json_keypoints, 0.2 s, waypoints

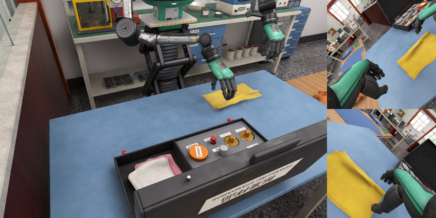R 529 1 62, 5 0 -100, 96 26 5, 76, tips 15 1 124, 21 92 126, 4 92 125, -13 92 122, -28 94 107. L 450 295 144, 1 0 -100, -99 15 -1, 24, tips 15 -27 124, 21 -67 126, 4 -66 125, -13 -67 122, -28 -68 109. Base. Camera 1114 -537 546, -72 33 -61, 41 91 1
{"right": {"points": [523.2, 0.7, 182.3, 482.5, -11.4, 60.2, 575.0, 13.9, 64.6], "thumb": [15.0, 1.1, 124.3], "index": [21.3, 92.1, 125.5], "middle": [3.8, 92.1, 125.1], "ring": [-12.8, 92.4, 122.1], "little": [-27.5, 94.0, 107.4]}, "left": {"points": [448.7, 295.1, 264.0, 427.7, 298.1, 143.8, 471.5, 291.6, 144.2], "thumb": [15.1, -27.2, 124.2], "index": [20.7, -66.7, 125.6], "middle": [4.2, -66.3, 125.2], "ring": [-12.6, -67.2, 121.8], "little": [-28.0, -68.4, 109.4]}, "base": [0.0, 0.0, 0.000]}

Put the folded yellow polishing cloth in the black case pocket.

{"right": {"points": [522.6, 4.9, 188.6, 482.0, -11.8, 66.9, 571.6, 23.6, 70.4], "thumb": [15.1, 1.2, 124.3], "index": [21.3, 92.7, 125.5], "middle": [3.8, 92.3, 125.1], "ring": [-12.8, 92.6, 122.1], "little": [-27.5, 94.2, 107.7]}, "left": {"points": [448.7, 295.0, 263.9, 427.7, 298.0, 143.7, 471.6, 291.4, 144.1], "thumb": [15.4, -27.4, 124.2], "index": [20.5, -66.1, 124.9], "middle": [4.2, -66.8, 125.2], "ring": [-12.6, -67.3, 121.7], "little": [-27.9, -68.6, 109.4]}, "base": [0.0, -0.1, 0.000]}
